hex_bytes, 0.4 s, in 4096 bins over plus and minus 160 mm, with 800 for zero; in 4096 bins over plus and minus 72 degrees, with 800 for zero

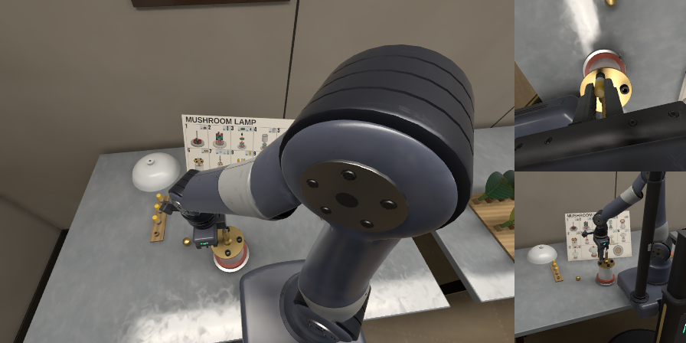R -119 577 218, 1 100 -1, -12 1 99, 14. Base. Head -7 53. Camera 750, 0 80 60, 100 0 0

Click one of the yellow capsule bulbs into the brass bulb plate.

7FE801849800800800FEF800800800800800
